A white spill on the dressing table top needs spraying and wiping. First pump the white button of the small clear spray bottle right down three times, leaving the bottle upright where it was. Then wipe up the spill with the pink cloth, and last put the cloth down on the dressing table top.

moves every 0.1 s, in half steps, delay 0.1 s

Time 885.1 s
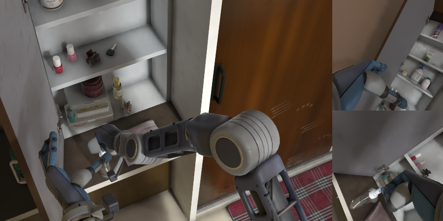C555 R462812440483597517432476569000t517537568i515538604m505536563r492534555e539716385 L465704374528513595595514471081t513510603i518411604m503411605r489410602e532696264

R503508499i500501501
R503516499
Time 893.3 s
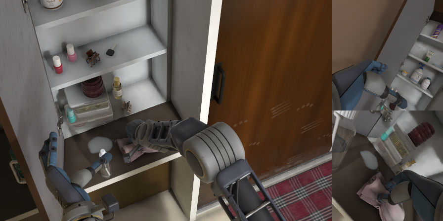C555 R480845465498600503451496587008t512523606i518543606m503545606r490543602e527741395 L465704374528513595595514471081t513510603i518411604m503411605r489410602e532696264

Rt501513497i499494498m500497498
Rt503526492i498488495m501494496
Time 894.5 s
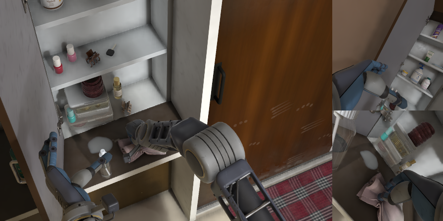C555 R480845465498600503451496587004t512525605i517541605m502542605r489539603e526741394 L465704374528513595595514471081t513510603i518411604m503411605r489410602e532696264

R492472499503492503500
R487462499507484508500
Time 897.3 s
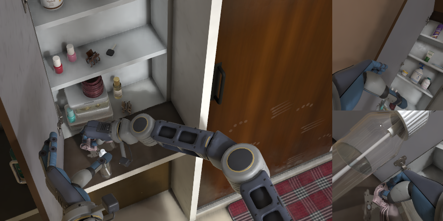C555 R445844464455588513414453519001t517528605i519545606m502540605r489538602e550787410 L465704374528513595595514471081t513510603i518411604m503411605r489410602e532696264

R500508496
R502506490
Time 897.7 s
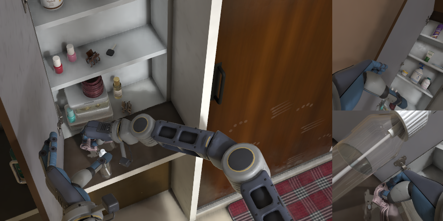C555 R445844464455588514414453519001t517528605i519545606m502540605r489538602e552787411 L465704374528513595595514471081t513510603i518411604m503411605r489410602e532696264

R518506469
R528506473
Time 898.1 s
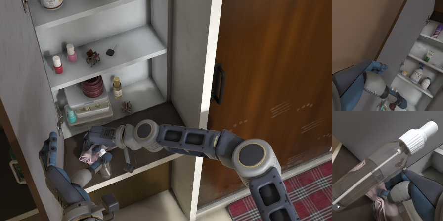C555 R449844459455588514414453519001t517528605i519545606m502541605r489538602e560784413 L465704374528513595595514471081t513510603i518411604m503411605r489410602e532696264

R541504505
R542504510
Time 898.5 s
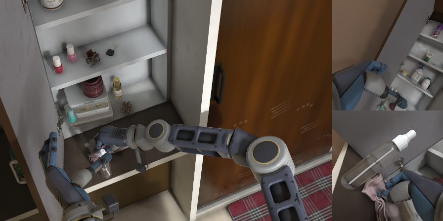C555 R458844461455588513414453519001t517528605i519545606m502541605r489538602e567785414 L465704374528513595595514471081t513510603i518411604m503411605r489410602e532696264

R492504518
R474504519
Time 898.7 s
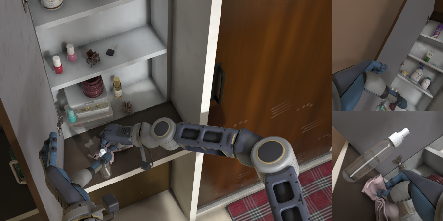C555 R458844462455588513414453519001t517528605i519545606m502540605r489538602e565785414 L465704374528513595595514471081t513510603i518411604m503411605r489410602e532696264

R468504518
R466504517
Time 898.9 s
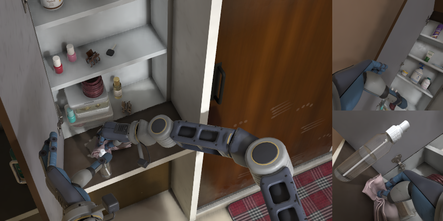C555 R455844464455588513414453519001t517528605i519545606m502540605r489538602e560786413 L465704374528513595595514471081t513510603i518411604m503411605r489410602e532696264

R470504517
R497504512
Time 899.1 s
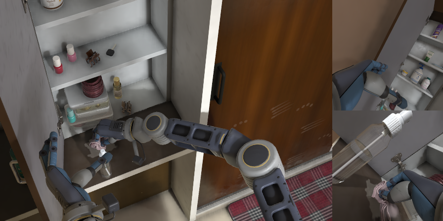C555 R452844467455588513414453519001t517528605i519545606m502540605r489538602e555788412 L465704374528513595595514471081t513510603i518411604m503411605r489410602e532696264

R525504507
R541504505
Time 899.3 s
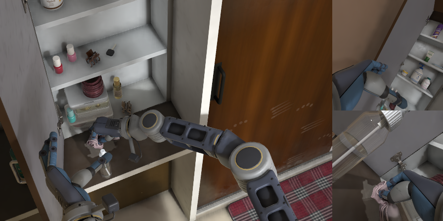C555 R452844468455588513414453519001t517528605i519545606m502541605r489538602e557788412 L465704374528513595595514471081t513510603i518411604m503411605r489410602e532696264

R542504504
R534504502
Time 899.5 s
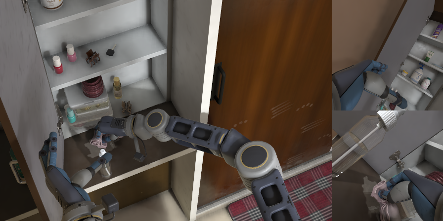C555 R456844468455588513414453519001t517528605i519545606m502541605r489538602e561787413 L465704374528513595595514471081t513510603i518411604m503411605r489410602e532696264

R523504502
R513504499
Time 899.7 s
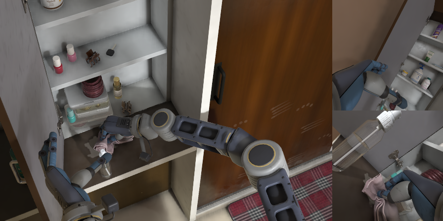C555 R459844469455588513414453519001t517528605i519545606m502541605r489538602e563787413 L465704374528513595595514471081t513510603i518411604m503411605r489410602e532696264

hold
hold
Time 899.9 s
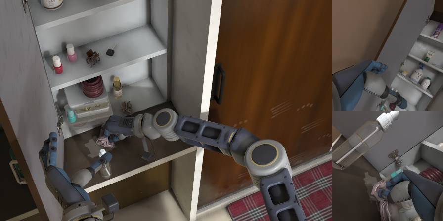C555 R460844469454588513414453519001t517528605i519545606m502541605r489538602e564787413 L465704374528513595595514471081t513510603i518411604m503411605r489410602e532696264

hold
R505496498500506500500
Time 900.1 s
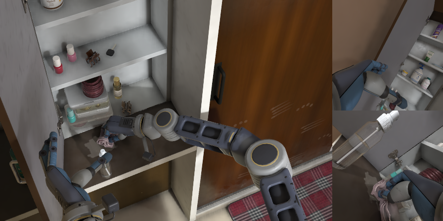C555 R460844469455588513414453519001t517528605i519545606m502541605r489538602e564787413 L465704374528513595595514470081t513510603i518411604m503411605r489410602e532696264

R507488499499512497500
R513478499497522497500
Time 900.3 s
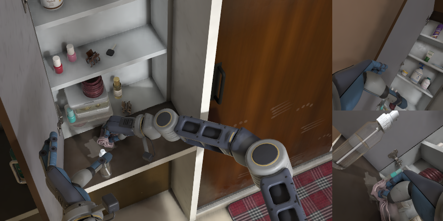C555 R461843469455588515414453521002t517528605i519545606m502541605r489538602e565785414 L465704374528513595595514470081t513510603i518411604m503411605r489410602e532696264

R521468498496530498500
R529466500496534498500
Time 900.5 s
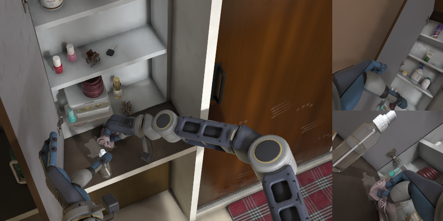C555 R462841469458589518416454530002t517528605i519544606m502541605r489538602e568778415 L465704374528513595595514471081t513510603i518411604m503411605r489410602e532696264

R533472500497534497500
R539482500497534497500
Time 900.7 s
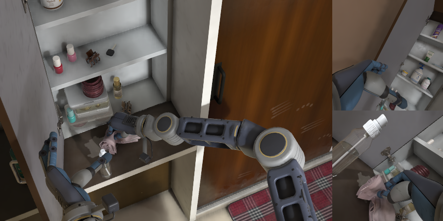C555 R465838469461589522420455541002t516528605i519544606m502541605r489538602e569770415 L465704374528513595595514471081t513510603i518411604m503411605r489410602e532696264

R541492501495536498500e511450496
R541500501495536498500
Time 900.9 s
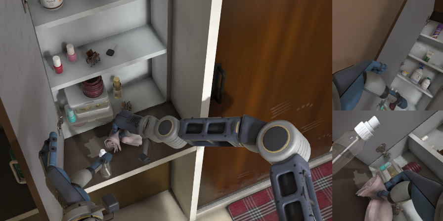C555 R470836470465590525426457551002t516528605i519544606m502541605r489538602e570764414 L465704374528513595595514471081t513510603i518411604m503411605r489410602e532696264

R541508501497536497500
R537518501497536497500
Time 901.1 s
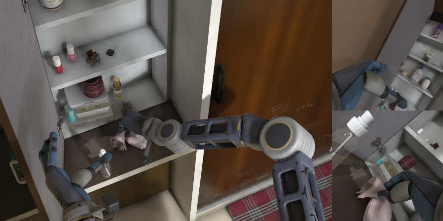C555 R476837470471591529435459564002t515528605i519544606m502541606r489538602e571761414 L465704374528513595595514471081t513510603i518411604m503411605r489410602e532696264

R530524501497534497500
R524526500497530497500
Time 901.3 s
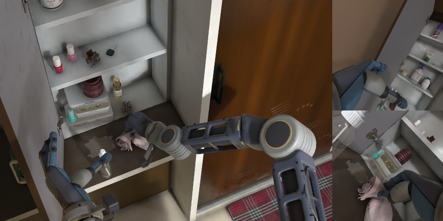C555 R479839470474592531442460571002t515528605i519544606m502541606r489538602e569760414 L465704374528513595595514471081t513510603i518411604m503411605r489410602e532696264

R518522499497524497500
R510516498498518499500
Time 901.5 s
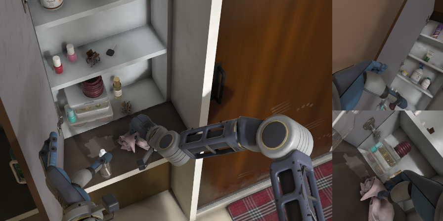C555 R481842471479592532449461577002t514528605i519544606m502542606r489538602e567760414 L465704374528513595595514471081t513510603i518411604m503411605r489410602e532696264

R505510498498512499500
R503506499
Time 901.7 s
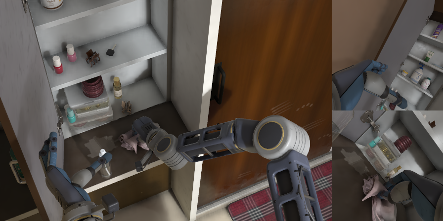C555 R482844470481592533454462580002t514528605i519544606m502542606r489538602e566761414 L465704374528513595595514471081t513510603i518411604m503411605r489410602e532696264

hold
hold
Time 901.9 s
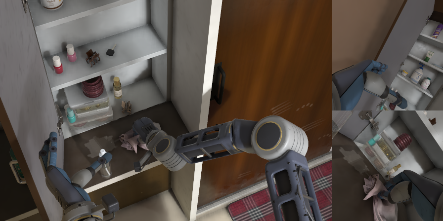C555 R482844471481593533455462581002t514528605i519544606m502542606r489538602e566761414 L465704374528513595595514471081t513510603i518411604m503411605r489410602e532696264

Rt503536482i496476488r500501500
R501500498t501525490i498487494m502498497r499507501
